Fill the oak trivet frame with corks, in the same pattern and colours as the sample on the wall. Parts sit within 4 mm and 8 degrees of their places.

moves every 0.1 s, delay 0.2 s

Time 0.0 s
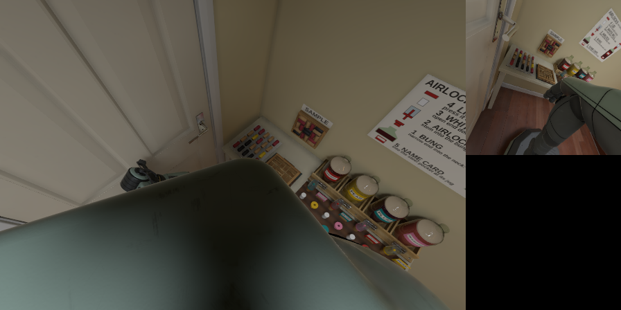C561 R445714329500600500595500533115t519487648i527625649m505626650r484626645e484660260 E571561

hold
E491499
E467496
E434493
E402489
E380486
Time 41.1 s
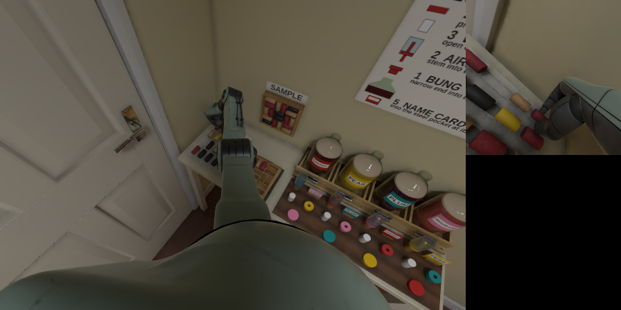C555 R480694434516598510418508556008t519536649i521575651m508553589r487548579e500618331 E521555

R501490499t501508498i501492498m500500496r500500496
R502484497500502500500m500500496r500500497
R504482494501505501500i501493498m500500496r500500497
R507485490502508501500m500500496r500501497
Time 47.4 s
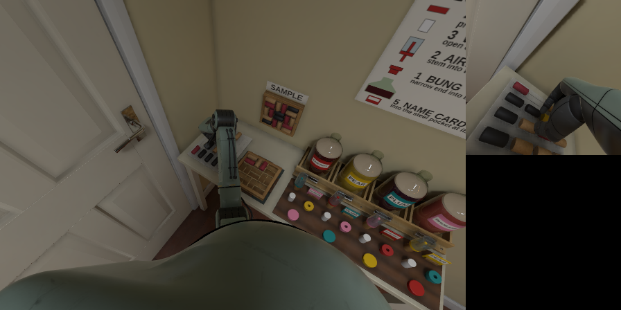C555 R475686400517598511427506568011t519535649i521577650m508553589r487548580e498654294 E521555

R494505503499494501500
R498501501500498501500
hold
R500500500
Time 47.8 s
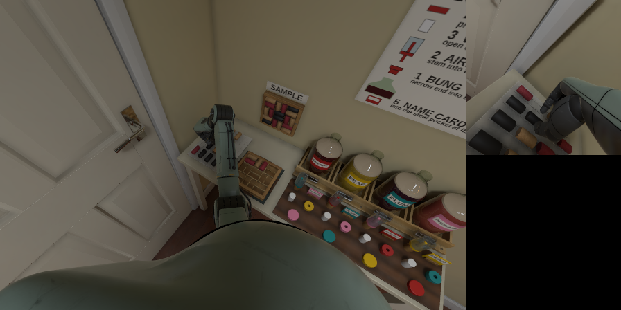C555 R471689403516598509418508556011t519535649i521577650m508553589r487548580e497649301 E521555

hold
hold
hold
R500507500
R501513500
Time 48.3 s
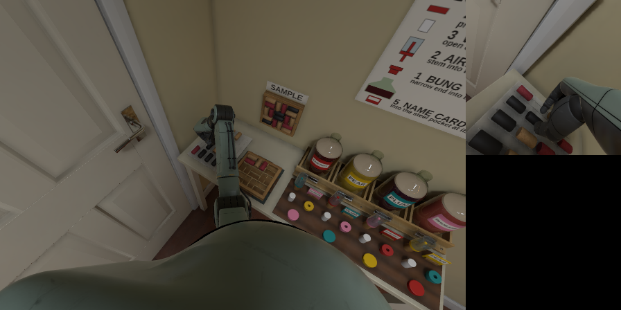C555 R471689403516598509418508556011t519535649i521577650m508553589r487548580e497649301 E521555

R501513499
R500510500
R500506500
hold
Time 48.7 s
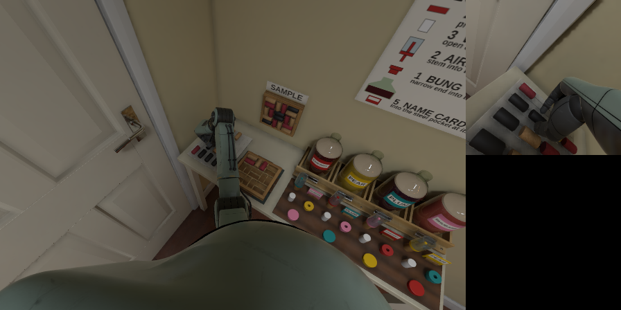C555 R471693403516598509418508556011t519535649i521577650m508553589r487548580e497650300 E521555

hold
Rt500501500i500498500
R500501500t500504500i501495500
Rt500505500i501494500
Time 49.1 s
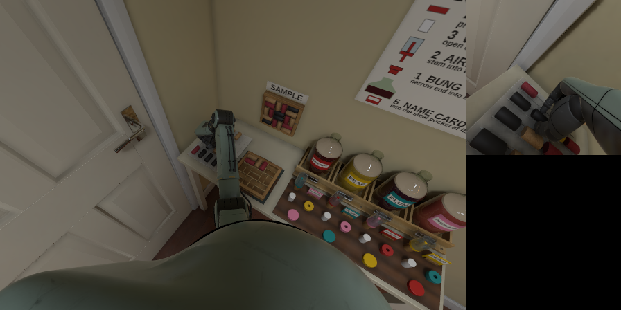C555 R471695403516598509418508556010t519536649i521577650m508553589r487548580e497650300 E521555

Rt500501500i500497500
Rt501503499i501495498m500500499r500500499
R500500500t501507498i501492497m500500496r500500496
R500496500t501508498
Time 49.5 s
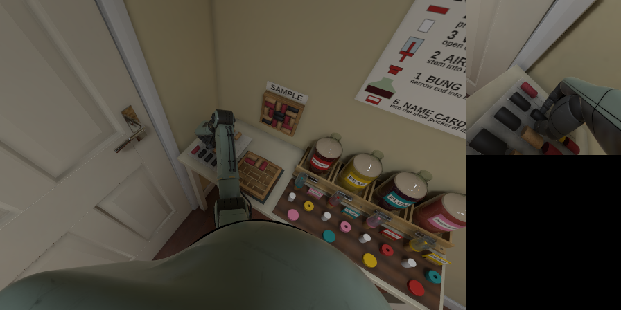C555 R471694403516598510418508556008t519537649i521575651m508553589r487548580e497650300 E521555

R501490499t501509498i501493498m500500496r500500496
R504484497501503500500t501508498i501494499m500500496r500500497
R511480495501507500500t500505499i500497500m500500496r500500497
R525481489503515500500m500500496r500501497
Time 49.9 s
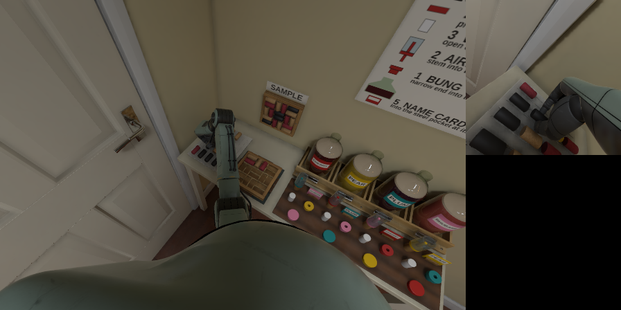C555 R471693403516598510418508556007t520537649i521573650m508553585r487548576e497650300 E521555

R538485482504523501500i500495499
R545491478505528501500t501505499i501494498r500501498
R547497477506529501500t501506499i501493498m500500499r500501499
R548501477506530501500t501508498i501493498m500500498r500501498
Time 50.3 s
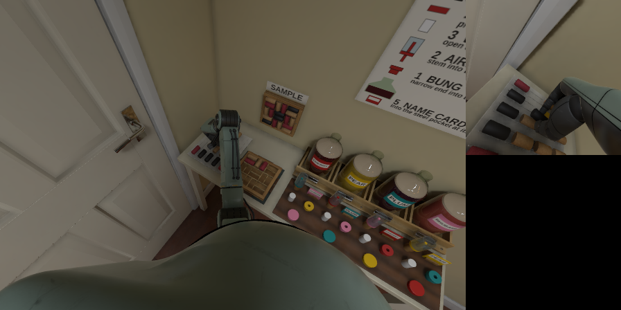C555 R481685398517598510432504573007t519537649i521575651m508553581r487549572e500655292 E521555

R548501478505530500500i501493498m500501497r500501498
R548501478505530500500r500501497
R548501478506530500500m500501498r500501498
R548501478506530500500m500500498
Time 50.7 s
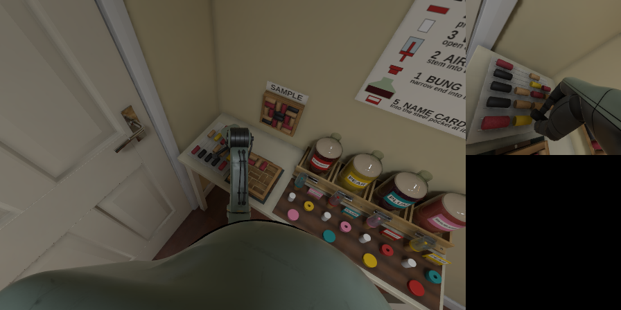C555 R502684388519598511471495596007t520537649i521574650m508553579r486550570e503662275 E521555

R548501477505529500500
R547501478505529500500
R545501479505528500500
R539503482505524499500
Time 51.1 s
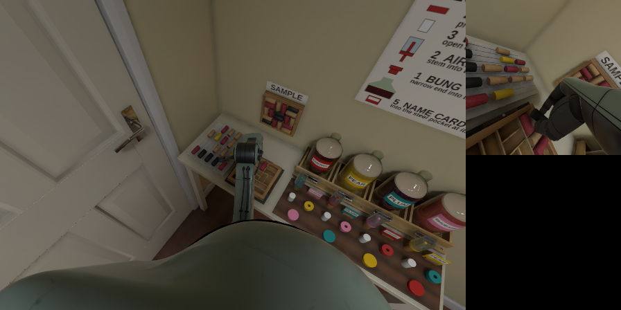C555 R523684378522597510515487598007t520538649i521574650m508554576r486551568e504665263 E521555

R531506486503520499500
R520510491502513499500
R511513495501507499500
R505513498t500507498i501494498r500500499
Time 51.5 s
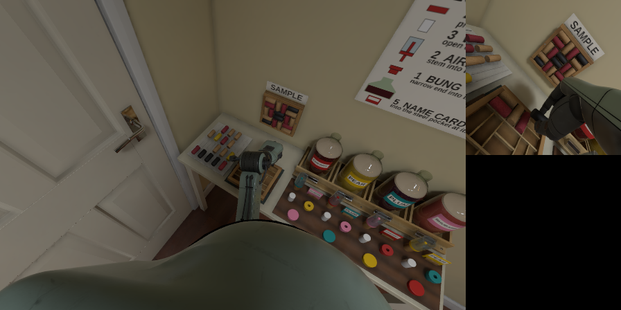C555 R540685370524597508549480585007t520538649i521574650m508554576r486551568e504666258 E521555

R501511499500501500500t500504499i500496499m500500502r500500501
R500507500m500499503r500499502
R500503500m500499504r500499504
R500501500500500499500m500499504
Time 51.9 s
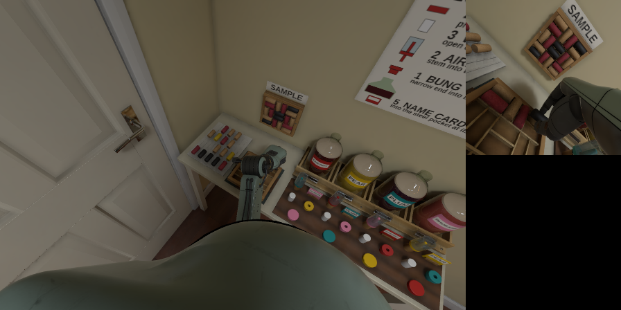C555 R543690368525597508555479581008t519538649i521574650m508554576r486551568e504667255 E521555

hold
hold
hold
Rm500500501r500499501
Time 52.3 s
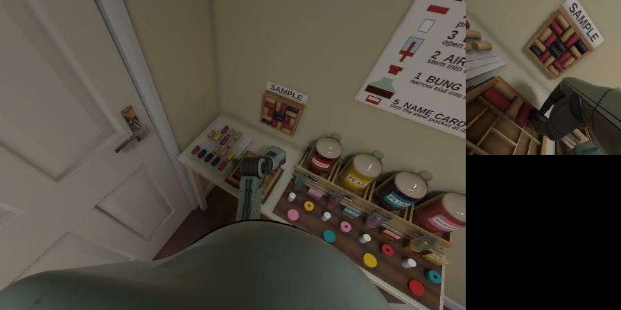C555 R543691368526596508555479581007t519537649i521575650m508552581r486550572e504667255 E521555

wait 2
R500501500t500502499i500498499
R500502500t500501500i500500501m500500499r500501499
R500503500t500499500i500501500
hold
Rt500499500i500501499
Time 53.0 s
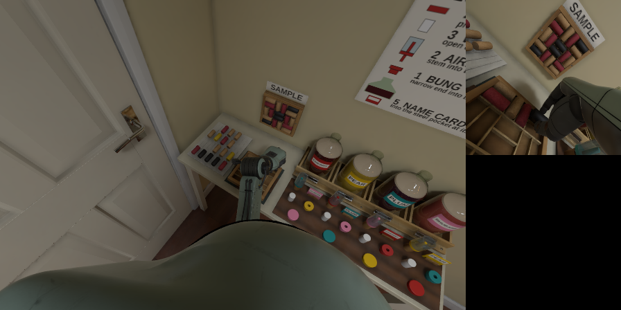C555 R543692368526596508555479581008t519537649i521576651m508552582r486550572e504667255 E521555

Rt500498500
Rt500496500i499504500
Rt500497500i499504500
Rm500500501r500500501
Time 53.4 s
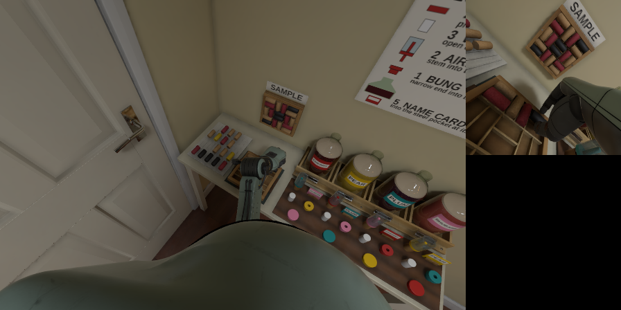C555 R543692368526596508555479581010t519535649i521577650m508552581r487550572e504667255 E521555

Ri500501500m500500503r500499504
Rt500503500i500497500m499500508r500498508
R500496500t501505499i501495499r500498506
R500492501t500502500i500498500r500499504
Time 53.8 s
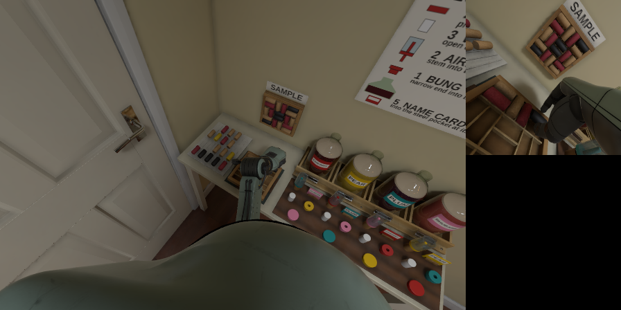C555 R543692368526596508555479581014t519533649i520580650m509552583r487550574e504667255 E521555

R498488503500497500500i500499500
R494485507499493500500
R487485517498484500500
R480488526497476500500m500500501
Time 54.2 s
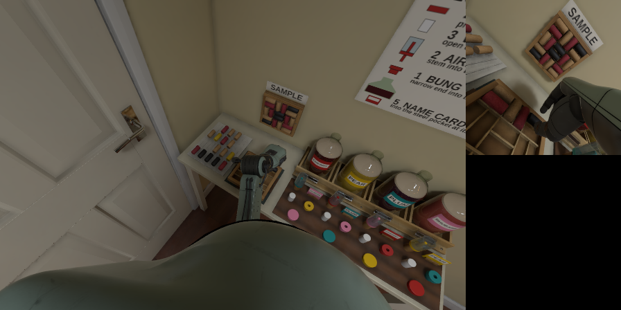C555 R542688369525596508552479583011t519535649i521578650m508552589r487548579e504667256 E521555

R477493530497471500500
R475498531497469500500
R475500532497469500500
R475500533497470500500
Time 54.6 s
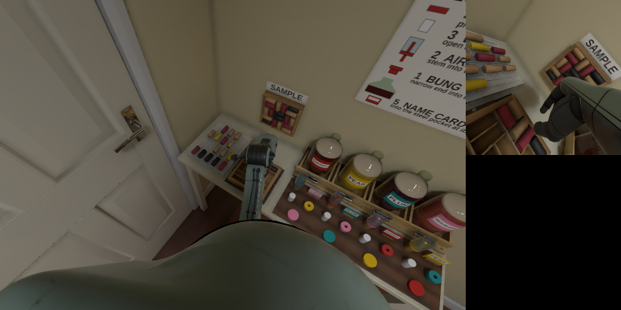C555 R533684381522597513518483597011t519535649i521577650m508552590r487548579e506665263 E521555

R475499533498469500500
R475499532498469500500
R475500532497469501500
R475501532497470501500
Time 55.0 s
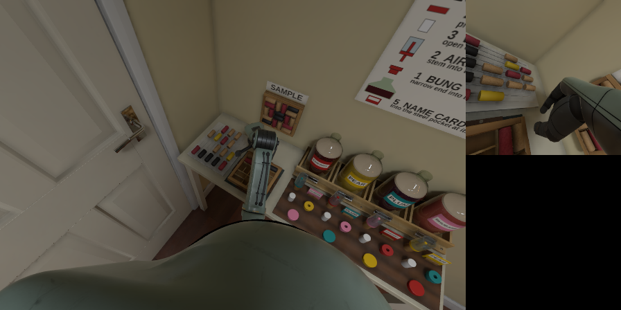C555 R522684395517597517472488595011t519535649i521577650m508552590r487548579e509661277 E521555

R477503531497471501500
R479505528497473500500
R482508524498478500500
R485510519499483501500
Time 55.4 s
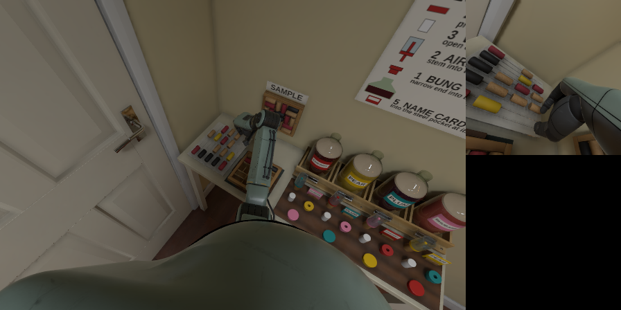C555 R511685409509598517433493574011t519535649i521577650m508552590r487548579e513652296 E521555

R490508511499489501500
R495505505500494501500
hold
R500500501500500500500
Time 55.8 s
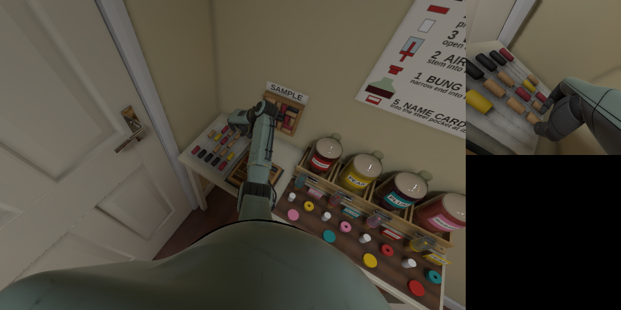C555 R505688416505598517418495557011t519535649i521577650m508552590r487548579e515643309 E521555

hold
R500500500
hold
hold
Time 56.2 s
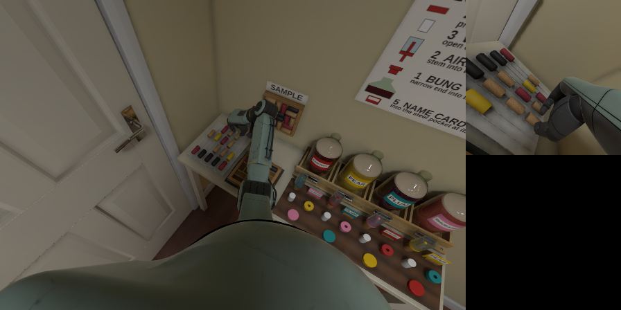C555 R505689417505598517418494557011t519535649i521577650m508552590r487548579e515642310 E521555

R501507500500499500500
R500514500
R500514500
R500510499
R500505499
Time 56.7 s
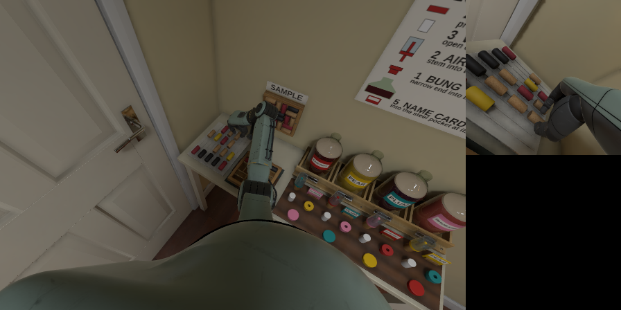C555 R505692417505598517417494556011t519535649i521577650m508552590r487548579e515642310 E521555

hold
hold
R500500501t500502500i500498500
R500501500t500505500i500494500
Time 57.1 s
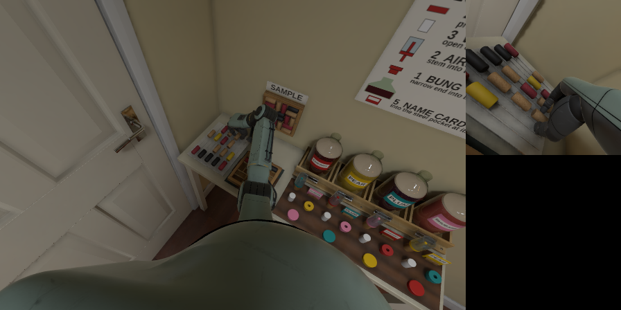C555 R505694416505598517417494556011t519535649i521577650m508552590r487548579e515643309 E521555

R500501500
Rt500501500i500498500
Rt501504498i501495498m500500499r500500499
R500500500t501508497i501492497m500499496r500500496
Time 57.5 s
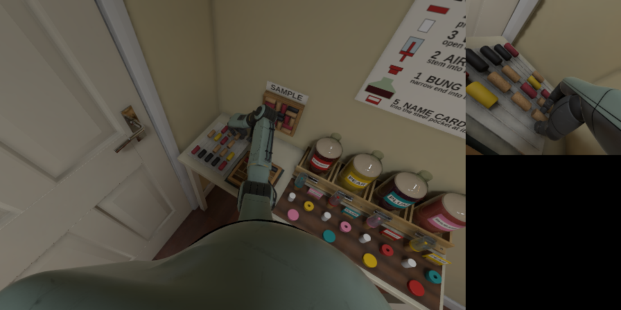C555 R505695416505598517417494556007t519537649i521575651m508552590r487548579e515642310 E521555

R500496500
R500490499t501509498m500500496r500500496
R502483497501503500500m500500496r500500497
R505480493501506500500m500500496r500500497
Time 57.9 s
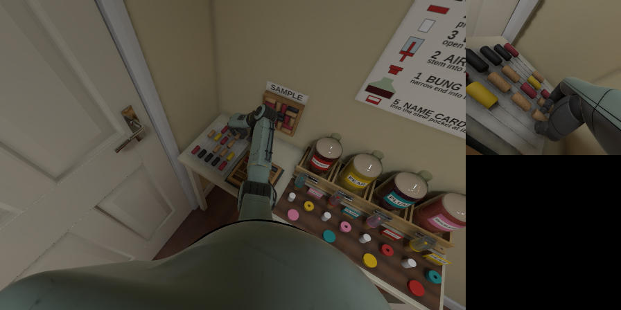C555 R505694416505598517417494556006t519537648i521574650m508552587r487548576e515642309 E521555

R509483486501512500500i501492498m500500496r500501497
R513487479502517501500m500500496r500501497
R515491474503521501500
R518495470503525500500m500500496r500501497
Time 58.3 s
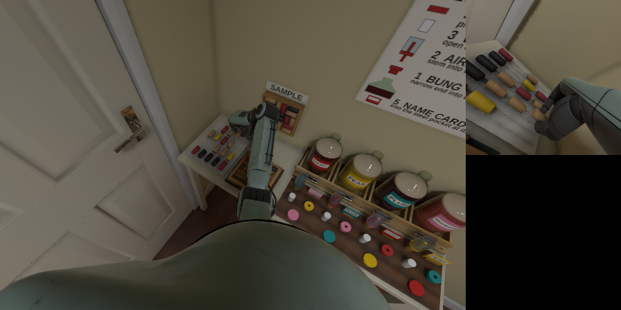C555 R507686413506598518423493564006t519538648i521574650m508552582r487548573e514647304 E521555

R520499468503527500500
R521501467503528500500
R521501467503528500500m500501498r500501498
R521501467503528500500
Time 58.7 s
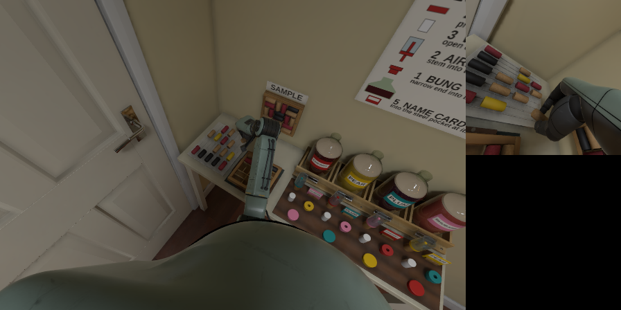C555 R515684400512597520451489586006t519538648i521574650m508552578r487550569e511658286 E521555

R520501467503529500500
R520501467503529500500
R521501468503528500500
R521501468503528500500
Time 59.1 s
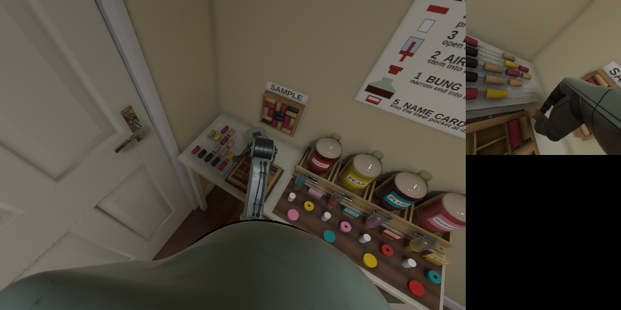C555 R525684386519597518492483598007t519538648i521574650m508553576r486551567e507664267 E521555

R520501469503527500500
R518503472503525499500
R515506477502521499500
R511509484501515499500
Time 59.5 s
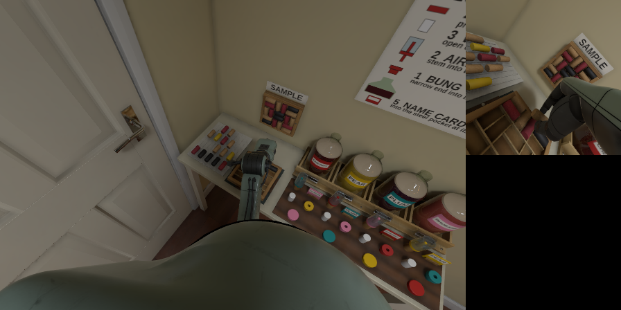C555 R534684371524596514533478592007t519538648i521574650m508553576r486551567e504667255 E521555

R507511490500509500500
R503512495
R501509499
R500506500500501499500
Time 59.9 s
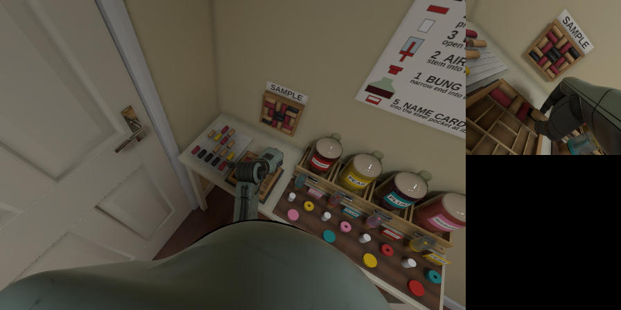C555 R539687363527596511553476581007t519538648i521574650m508553576r486551567e503667249 E521555

hold
hold
hold
hold
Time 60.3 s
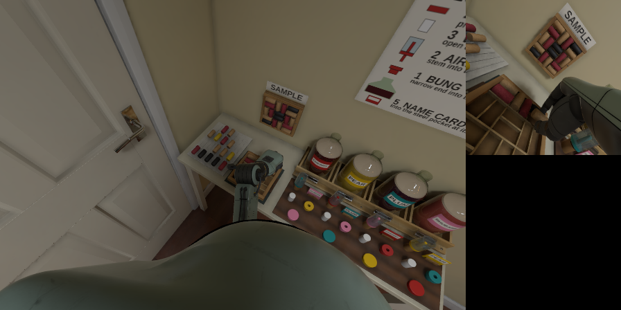C555 R539690363527596510555476580007t519538648i521574650m508553576r486551567e503667248 E521555

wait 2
R500501500t501504499i501496499m500501500
R500503499t500501500i500499500m500501500
Rt500499500i500501500m500499500
Rm500499500
Rt500499500i500501500
Rt500499500i500502500
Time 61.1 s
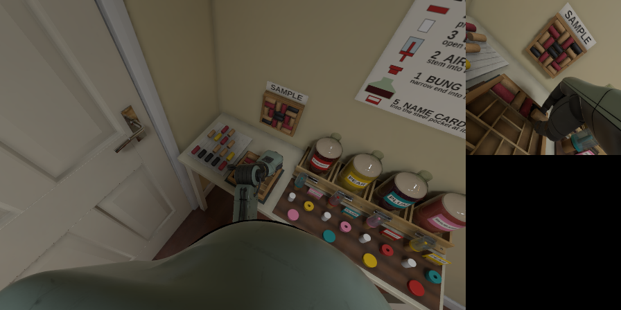C555 R539690363528596511554475580009t519537649i521575650m508554576r486551567e503667248 E521555

Rt500497500i499504500
hold
Rt500499500i499504500
hold
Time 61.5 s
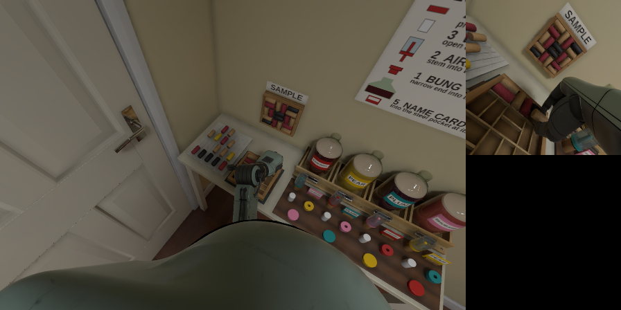C555 R539690363528596510554476580010t519535649i521576650m508553576r486551567e503667248 E521555

Rt501502500i500501500m500499510r500498509
R500498501t501504500i500498500m500500513r500498512
R500495501t501507499i501493499m500500509r500499508
R497491502499497500500t501507498i501492498m500501498r500501498
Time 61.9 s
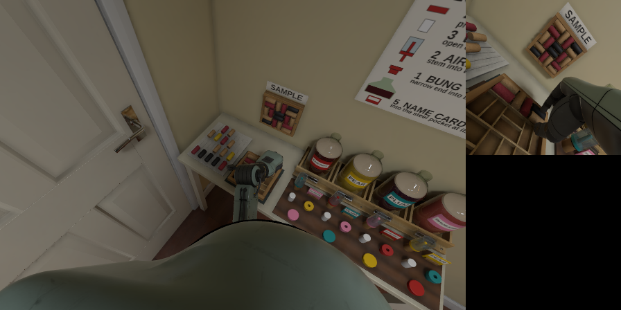C555 R539690363528596510554476580013t519534649i520579650m508552577r487550569e503667248 E521555

R493487504499494500500t500498500i500500501m500500502r500500502
R481487511497486500500i499504501m500500503
R469490517494477499500m500499504r500499505
R462493521493472499500m500501502
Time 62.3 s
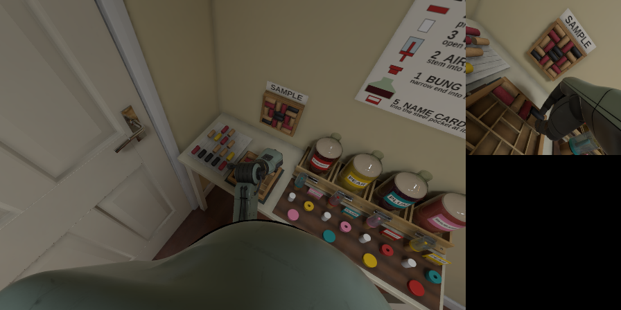C555 R538687364527596511551476583003t520540647i521572649m508552584r487549575e503667249 E521555

R460497523494470499500
R459499523494469499500
R459500523493469500500
R459500523493469500500
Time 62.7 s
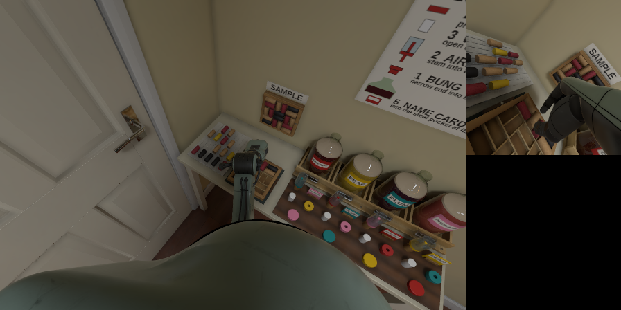C555 R522684372525596512514484598011t520535648i521577650m508552589r487548580e503666256 E521555

R459500524493470500500
R459500524493470500500
R459500523493469500500
R460503522493470500500
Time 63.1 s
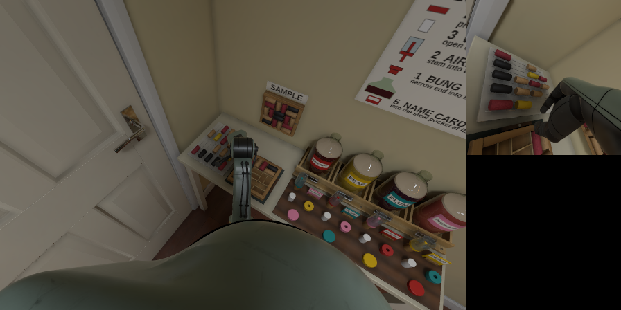C555 R504684383521597512469495595011t520535648i520577650m508553589r487548580e503664270 E521555

R462506522494472500500
R468508518495476500500
R476509514496482500500
R485508508497489501500
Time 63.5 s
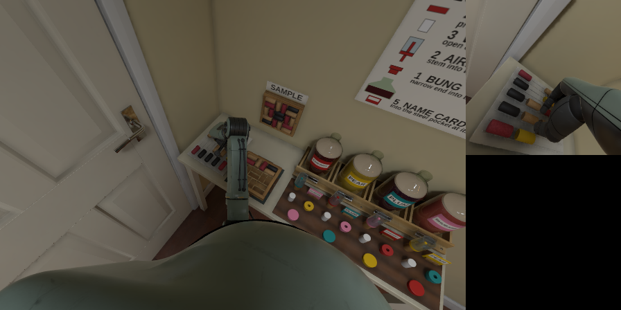C555 R486685393518598510430505572011t520535648i520577650m508553589r487548580e502657288 E521555

R493505504499494501500
R498502501
R499501500
hold
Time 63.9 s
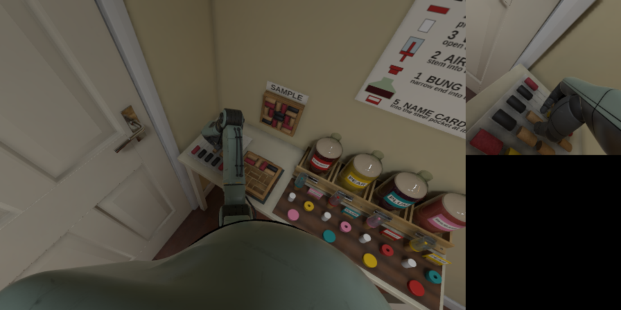C555 R479688397517598509418508556011t520535648i520577650m508553589r487548580e501653296 E521555

hold
hold
R501507500
R500513499
R500514499
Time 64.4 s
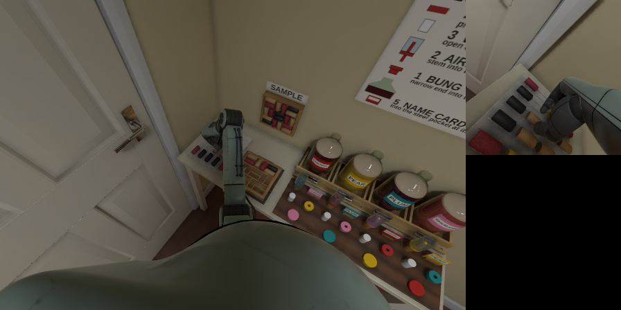C555 R479689397516598510418508556011t520535648i520577650m508553589r487548580e501653296 E521555

R500510500
R500505500
R500501500500500500500
hold
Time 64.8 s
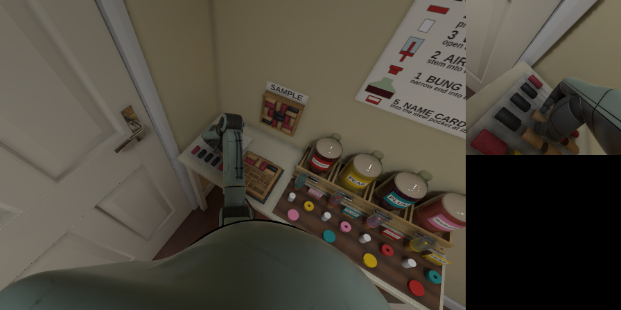C555 R479694397516598509418508556011t520535648i520577650m508553589r487548580e501654295 E521555

hold
R500500500t500503500i500497500
R500501500t500505500i501495500
hold
Rt500501500i500498500
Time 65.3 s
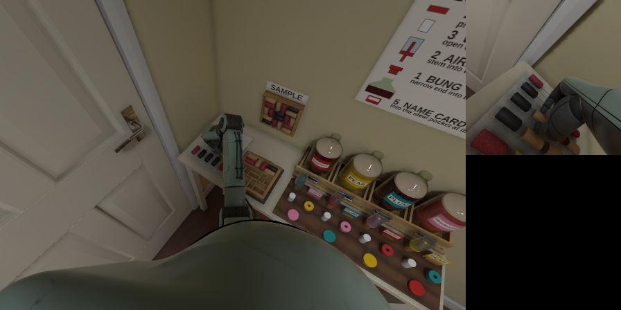C555 R479695397516598509418508556010t520536648i521577650m508553589r487548580e501654295 E521555

Rt500504498i500495498m500500499r500500499
R500501500t501507498i501492498m500499496r500500496
R500496500
R501491499t501508498m500500496r500500496
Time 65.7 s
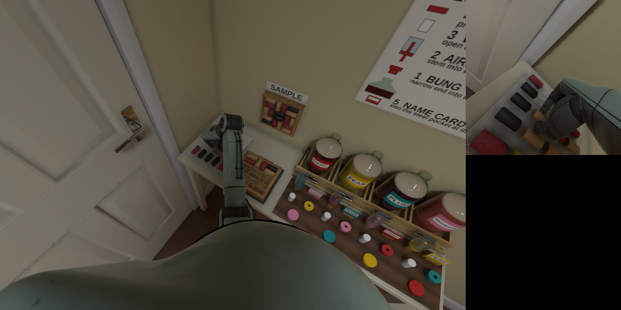C555 R479695397516598510418508556008t519537649i521575650m508553589r487548580e501654295 E521555

R503484497i501493498m500500496r500500497
R507480492m500500496r500500497
R517480482500500501500m500500496r500500497
R525484471m500500496r500501497
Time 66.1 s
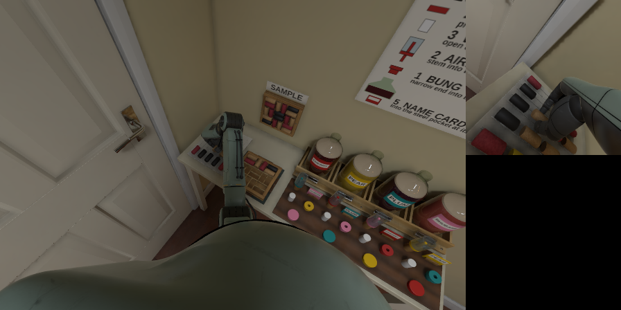C555 R479691396516598510418508556007t520538648i521574650m508553584r487548575e501654295 E521555

R530491465501500502500
R531497464m500500496r500501497
R531501464500499501500
R531501464500499501500
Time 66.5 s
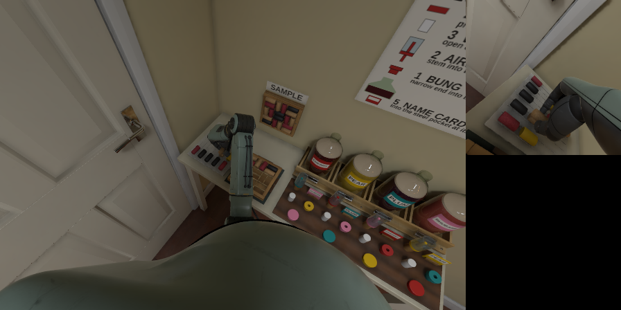C555 R489684385514598511418505557007t520538648i521574650m508552579r487549571e505658286 E521555

R532501464500500501500m500502498r500501498
R532501464500500501500
R531501464499500501500
R529502466499500501500
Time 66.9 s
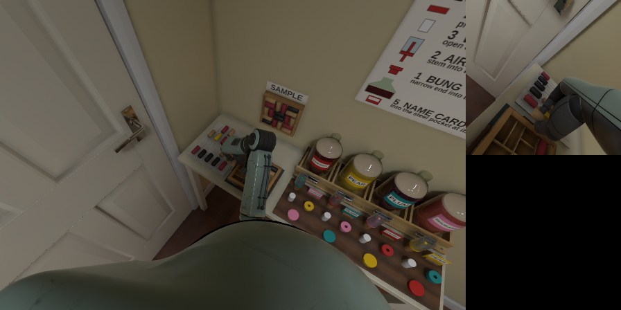C555 R503684369512598513417503556007t520538648i521574650m509553576r487550569e509663273 E521555

R525504471500500501500
R520506476
R513510484
R507513492499500500500
